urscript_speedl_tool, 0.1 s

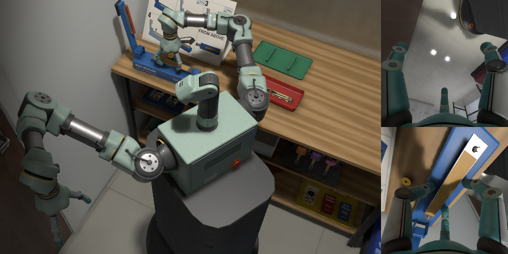R -70 1320 1335, 2 100 -1, -43 0 -90, 68, tips 0 -30 146, 40 25 147, -40 25 146. L -366 1136 518, 0 100 0, 82 0 57, 142, tips 0 82 147, 71 -41 147, -71 -41 147. Camera 2187, 1 80 59, 100 -1 0

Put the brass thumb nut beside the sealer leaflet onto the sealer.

speedl(in_tool([-0.003, -0.002, -0.077, 0.00, 0.00, 0.00]), a=5) # right
rq_move(123) # right
set_thumb([0.000, 0.000, 0.000]) # right
set_index([-0.022, -0.015, -0.005]) # right
set_middle([0.015, -0.015, 0.000]) # right
speedl(in_tool([0.000, 0.000, 0.000, 0.00, 0.00, 0.00]), a=5) # left
rq_move(0) # left
set_thumb([0.000, 0.000, 0.000]) # left
set_index([0.000, 0.000, 0.000]) # left
set_middle([0.000, 0.000, 0.000]) # left
